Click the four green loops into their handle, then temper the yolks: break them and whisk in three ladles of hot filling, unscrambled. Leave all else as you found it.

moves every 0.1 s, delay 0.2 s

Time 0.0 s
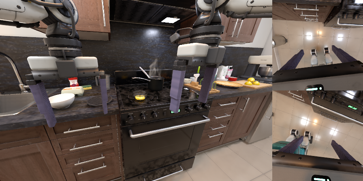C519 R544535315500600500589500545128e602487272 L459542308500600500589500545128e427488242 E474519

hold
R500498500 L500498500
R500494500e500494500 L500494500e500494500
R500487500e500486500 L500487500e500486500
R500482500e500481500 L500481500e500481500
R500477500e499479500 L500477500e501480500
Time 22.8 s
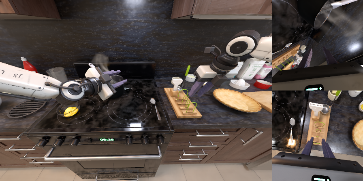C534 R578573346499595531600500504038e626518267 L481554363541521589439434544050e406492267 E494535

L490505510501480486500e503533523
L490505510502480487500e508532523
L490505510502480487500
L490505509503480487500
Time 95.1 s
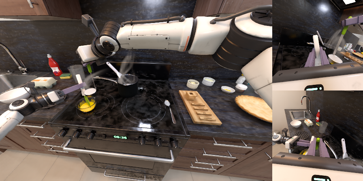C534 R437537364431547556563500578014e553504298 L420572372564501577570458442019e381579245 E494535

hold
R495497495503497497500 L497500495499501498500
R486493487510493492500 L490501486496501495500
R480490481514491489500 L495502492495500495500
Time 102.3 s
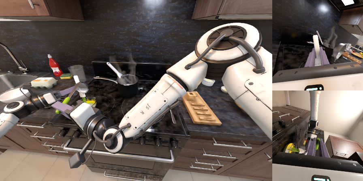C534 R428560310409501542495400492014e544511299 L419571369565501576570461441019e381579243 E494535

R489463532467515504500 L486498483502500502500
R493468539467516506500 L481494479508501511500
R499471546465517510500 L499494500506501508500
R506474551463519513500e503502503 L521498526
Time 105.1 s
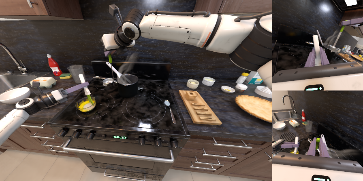C534 R464529383446547570579500561014e565505299 L423572374565501576568455442019e383579247 E494535

R531498520500508500500 L493507488489501486500
R527500518500507500500 L510510507487501484500
R523502516500506500500 L515504517495500494500
R520502514500504500500 L509494514508500510500
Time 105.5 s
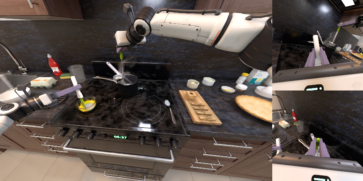C534 R479527393455547576586500551014e570505299 L417573367564500577565448445019e380579241 E494535

R513500508500503500500 L503491507511500514500
R505499502
L500499500
R500500500 L500500499501500500500
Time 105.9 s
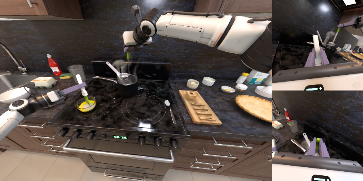C534 R486528398460547578589500545014e572506299 L421571372564501577570458442019e381579245 E494535

hold
L501500500
hold
hold
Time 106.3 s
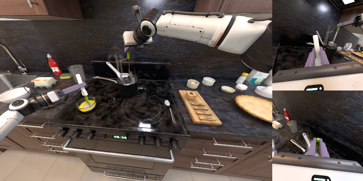C534 R487528398460547579589500545014e572506299 L421571371564500577570459441019e382579245 E494535

hold
hold
hold
hold
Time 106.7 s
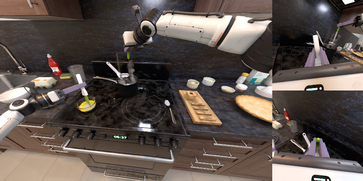C534 R487528398460547579589500545014e572506299 L421571371564500577570459442019e382579245 E494535

hold
hold
L489501487496500496500
L483502480492500492500
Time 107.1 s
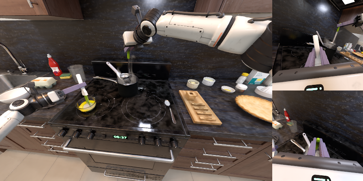C534 R487528398460547579589500545014e572506299 L421571371564500577570459441019e382579245 E494535

L504501505495500494500e500496505
L527500531
L509496511506500508500
L479494477510499513500
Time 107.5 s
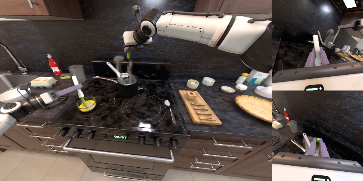C534 R487528398460547579589500545014e572506299 L419572369564501577566449445019e380578243 E494535

L483503479498500497500
L507512503486501482500
L517503520498500497500
L511488517514500516500
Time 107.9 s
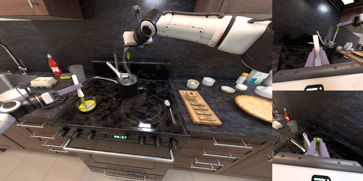C534 R487528398460547579589500545014e572507300 L417572368564501577569455443019e379578242 E494535

L490491490506500508500e492494491
L476502470492499492500e481492470
L499505498492500490500e498499498
L528501532498501497500e517503533
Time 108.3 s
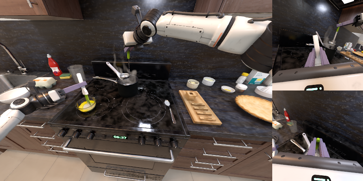C534 R487528398460547578589500545014e572506299 L418571368564501577569456443019e378577240 E494535

L512497514506500508500e507501513
L480495478510499513500e489499477
L483503478498500497500e491500481
L507513502486501481500e503502504
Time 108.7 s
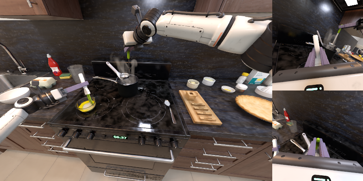C535 R487529398460547578589500545014e571506298 L422571373564501577569455443019e381578245 E494535

L517504520497500496500
L511489517513500517500
L490491489507500509500
L476501470493500491500
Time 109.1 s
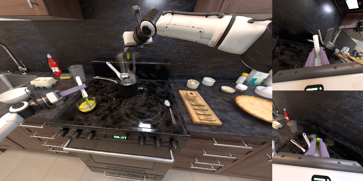C534 R487528398460547578589500545014e572506298 L422572372564501577568454443019e382578246 E494535

L499505498492500489500
L527501532498500497500
L512497514506500508500
L480495478510500513500e486495477
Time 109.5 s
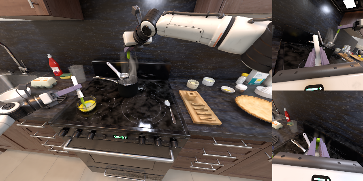C534 R486528398460547579589500545014e572506299 L420572371564500576566449445019e383579247 E494535

L483503478498500497500
L507512502485500482500
L517504519497500496500
L511489517514500516500
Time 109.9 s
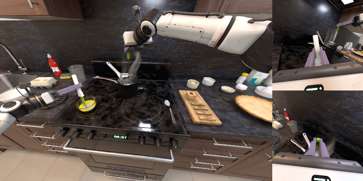C534 R486527398460547579589500545014e572506299 L418572368564501577567450445019e380578243 E494535

L489491490506500508500
L476502470492500491500
L499505497492500490500
L528503532496500495500e515501532
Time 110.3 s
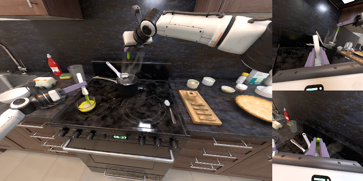C534 R487528398460547578589500545014e572506299 L419571371564501577570459442019e380578244 E494535

L516505517495500495500e506499515
L486507481494500494500e490499480
L473498469503500503500e486497471
L482488481512500514500e491496483
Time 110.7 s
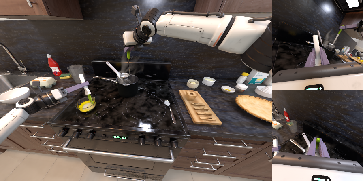C534 R487528398460547578589500545014e571506298 L421573372564501577564444448019e379578242 E494535

L504490507513501515500e503500507
L521496527509501510500
L524502528498500497500
L517506517488499486500
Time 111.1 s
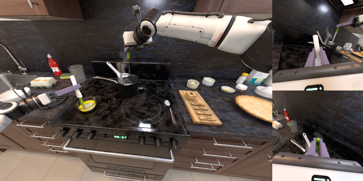C534 R487528398460547579589500545014e572506299 L418570369565501576571463440019e381578245 E494535

L497509493487499485500
L480509473491500490500
L475499471502500502500
L483489483511500513500
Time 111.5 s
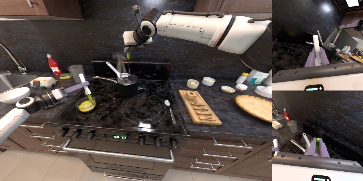C534 R487528398460547578589500545014e572506299 L421573371564501577564444447019e380578242 E494535

L505492508509501510500
L523499528502501502500e513501528
L520501524
L507500508
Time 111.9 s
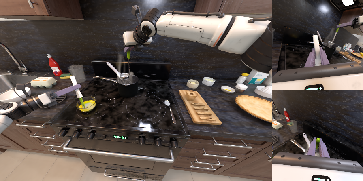C534 R487528398460547579589500545014e572506299 L419571369565501576569456442019e381578245 E494535

hold
hold
hold
hold
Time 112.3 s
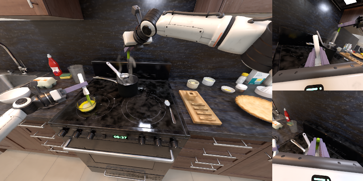C534 R487528398460547579589500545014e572506299 L422571373564501577569456443019e382578247 E494535

hold
hold
hold
hold
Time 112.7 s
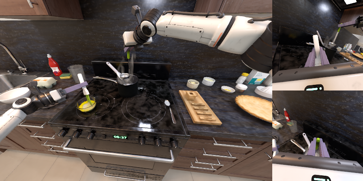C534 R487528398460547579589500545014e572506299 L422571373564501576569456443019e382578247 E494535

L490504487495499493500
L482507478493499490500
L490499489504500504500
L505491508514501517500
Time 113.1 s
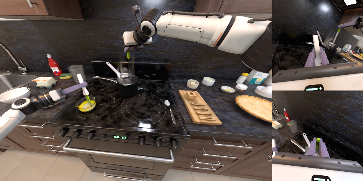C534 R487528398460547578589500545014e572506299 L419573369563501577567449446019e379579241 E494535

L514498517502500502500
L513509513486500483500
L491503489493500492500e492496488
L474491472507500509500e483492472
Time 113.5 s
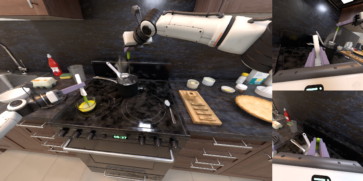C534 R487528398460547579589500545014e572506299 L421572372564500577568453444019e382580246 E494535

L498491498508500510500e498497500
L528498532502500502500e517503532
L513506513494500492500e506503511
L482510476490500488500e488499475
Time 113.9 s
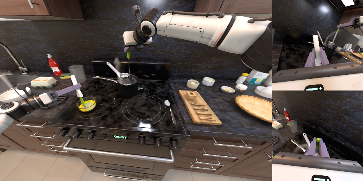C534 R487528398460547579589500545014e572506300 L418571369564501577570457443019e380578243 E494535

L482500479503500503500
L503490506515500518500
L517498520502500504500
L515508514486500484500
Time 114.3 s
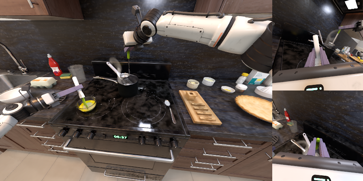C534 R486528398460547579589500545014e572506299 L418572369564500577569456443019e381579244 E494535

L491503488494500491500
L474491471508500508500
L497491499509500511500e497496501
L527497532502500503500e514499533
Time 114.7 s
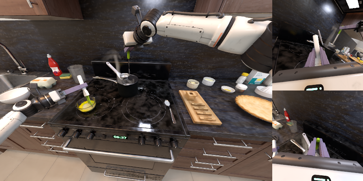C534 R487528398460547578589500545014e572506299 L418572368564500577567450445019e379579240 E494535

L512506513493500492500e505501511
L482510476490500488500e488499475
L482500479503500503500
L503490506515500518500
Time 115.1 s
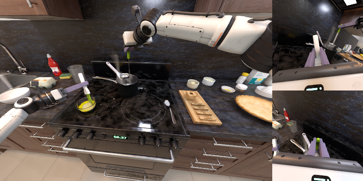C535 R487528398460547578589500545014e571506298 L420573371564501577566448446019e379578241 E494535

L517499520503500504500
L515509514486500484500
L491502488493500491500
L474491471508500508500
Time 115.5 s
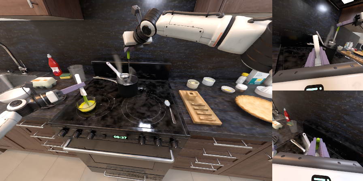C534 R487528398460547579589500545014e572506299 L420572372564501577570458442019e381579245 E494535

L497491499509500511500e498496501
L527498532502500503500e514499532
L513506513493500492500
L483510476490500488500
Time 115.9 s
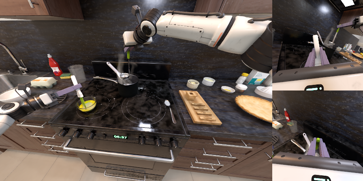C534 R487528398460547579589500545014e572506299 L418571369564500577570457442019e380578243 E494535

L482499479503500503500
L499489502516500519500
L498494500508500510500
L488502485493500492500
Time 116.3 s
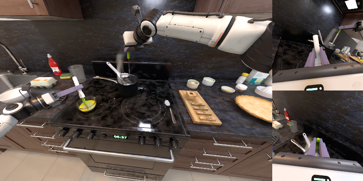C534 R486528398460547579589500545014e572506299 L418572368564500577569456443019e381579243 E494535

L497508494487500484500
L517510516488500485500e507501516
L526503530498500497500e513501528
L521492527509500511500
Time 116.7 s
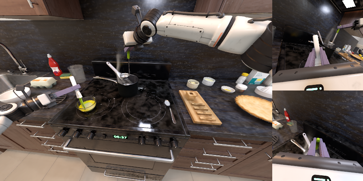C534 R487528398460547579589500545014e572506299 L416572366564501577566448446019e379579240 E494535

L502489504513500516500
L483493482512499514500
L474499471502500503500
L479503473492501490500
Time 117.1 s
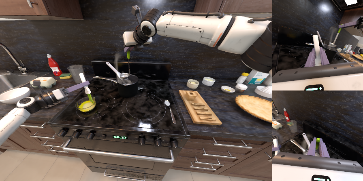C534 R487528398460547578589500545014e572506299 L422571373564500577571461442019e381579245 E494535

L499508494487501484500
L517511516488500486500
L517502521500500500500
L508491514512500514500e505499513
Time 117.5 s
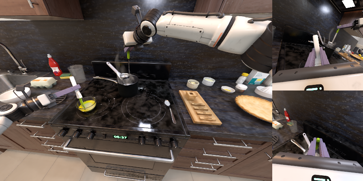C534 R487528398460547579589500545014e572506299 L417573367564500577564445446019e380579242 E494535

L502491505510499512500
hold
L500500500501500501500
hold
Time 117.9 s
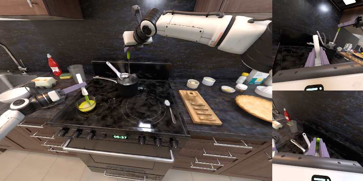C534 R487528398460547579589500545014e572506299 L421571372564500577570458442019e381578245 E494535

L500499500
hold
hold
hold
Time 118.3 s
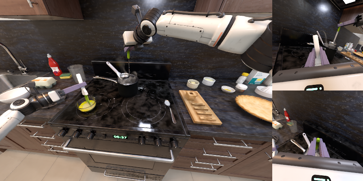C534 R487528398460547579589500545014e572506299 L421571372564500577570459442019e381578245 E494535

hold
hold
L486499482497501497500
L477499469496501495500
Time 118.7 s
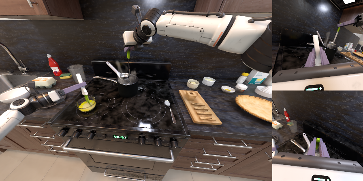C534 R487528398460547579589500545014e572506299 L421571372564500577571459442019e381578245 E494535

L493502488497501497500
L516504518
L527499533500500499500
L524493529
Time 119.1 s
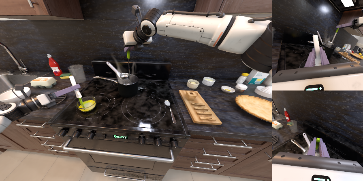C534 R487527398460547579589500545014e572506299 L417571367565501576568454443019e380578243 E494535

L504489504e497492504
L482490479
L472500467
L476509471
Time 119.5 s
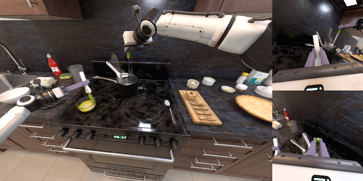C534 R487528398460547579589500545014e572506299 L422568373564500577568453443019e380576245 E494535

L496511495
L517507520
L528499533
L525493529
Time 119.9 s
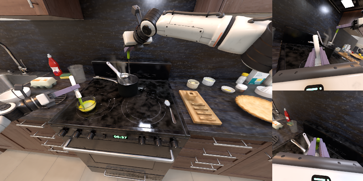C534 R487528398460547579589500545014e572506299 L416571366564500577568453443019e378578239 E494535

L504489504
L482490479499499500500e483490479
L474502469496500496500e482494470
L480514474494501493500e491502475
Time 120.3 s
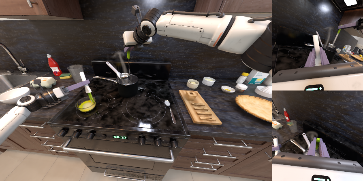C534 R487528398460547578589500545014e572506299 L422569373564500577568453444019e380577245 E494535

L498513497499501498500e502506496
L514503518506500506500
L521493527509500510500
L519488524507500509500
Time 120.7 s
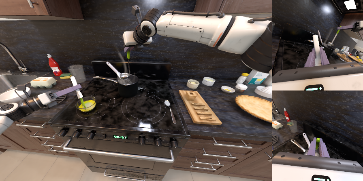C534 R487528398460547579589500545014e572506299 L418572368565500576566450444019e380578243 E494535

L503488504501499502500
L486493482494499494500
L478506471492500490500
L481515475493501490500
